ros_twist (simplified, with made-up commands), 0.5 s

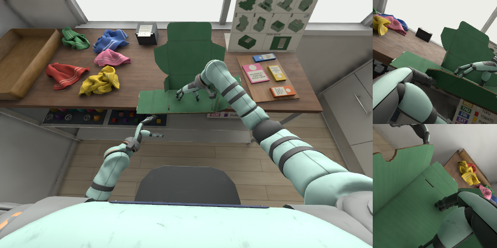R 521 5 773, 1 2 -100, 4 100 3, 81, tips 13 -9 103, 18 88 104, 3 91 105. L 363 134 790, 36 -88 -31, -91 -40 8, 81, tips 13 11 103, 18 -86 105, 4 -90 105. Base. Head 2 55. Camera 149 0 1294, 41 2 -91, 3 -100 -1

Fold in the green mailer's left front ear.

right_twist: {linear: {x: 0.001, y: 0.001, z: -0.001}, angular: {x: 0.00, y: 0.00, z: 0.00}}
right_gripper: {position: 0.071}
right_thumb: {thumb_x: 0.000, thumb_y: -0.003, thumb_z: -0.001}
right_index: {index_x: 0.000, index_y: 0.000, index_z: 0.000}
right_middle: {middle_x: 0.000, middle_y: -0.004, middle_z: -0.001}
left_twist: {linear: {x: 0.114, y: -0.028, z: 0.025}, angular: {x: 0.00, y: 0.01, z: -0.53}}
left_gripper: {position: 0.081}
left_thumb: {thumb_x: 0.000, thumb_y: 0.000, thumb_z: 0.000}
left_index: {index_x: -0.001, index_y: -0.003, index_z: -0.002}
left_middle: {middle_x: 0.000, middle_y: 0.000, middle_z: 0.000}
cmd_vel: {linear: {x: 0.000, y: 0.000}, angular: {z: 0.000}}
head: {pan: 0.00, tilt: 0.00}
